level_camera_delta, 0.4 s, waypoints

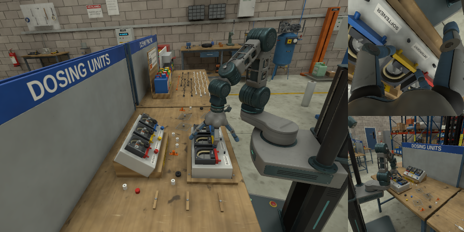R 170 510 707, -4 100 0, -10 0 -100, 74, tips 0 -46 158, 110 0 149, 0 47 158, -110 0 149. Base. Camera 612, -2 46 89, 100 5 0

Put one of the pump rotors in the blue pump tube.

R500497500500500500509t500495500i507500494m500504500r493500495 B500500500
